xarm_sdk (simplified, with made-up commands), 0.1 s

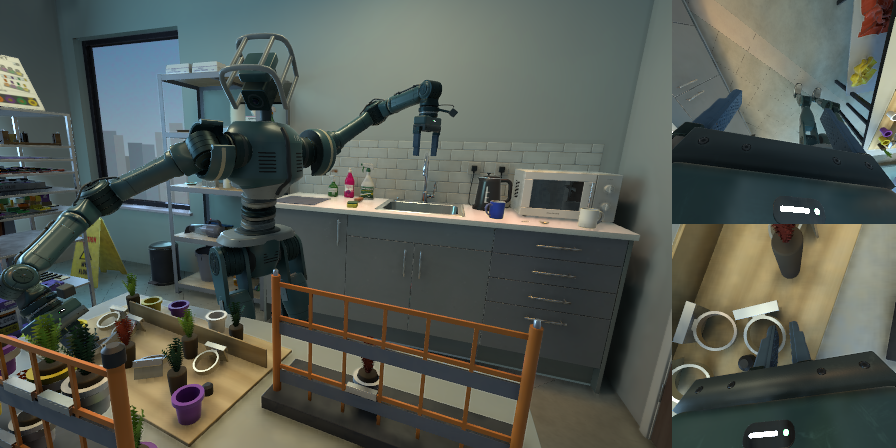R 188 -582 27, 40 45 -80, 75 -66 0, 17. L 419 405 485, 0 0 -100, 0 -100 0, 110. Base. Camera 1038 -670 482, -68 70 -22, 71 70 3
right.set_servo_cartesian([187.7, -581.6, 27.3, 179.7, -37.3, 48.6])
right.set_gripper_position(130)
left.set_servo_cartesian([419.2, 404.7, 485.2, -180.0, 0.0, 0.1])
left.set_gripper_position(850)
base.move(0.0, 0.0, 0.0)

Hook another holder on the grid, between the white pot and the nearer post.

right.set_servo_cartesian([187.5, -581.6, 27.3, 179.7, -37.2, 48.5])
right.set_gripper_position(0)
left.set_servo_cartesian([419.2, 404.8, 485.3, -180.0, 0.0, 0.1])
base.move(0.0, 0.1, 0.0)
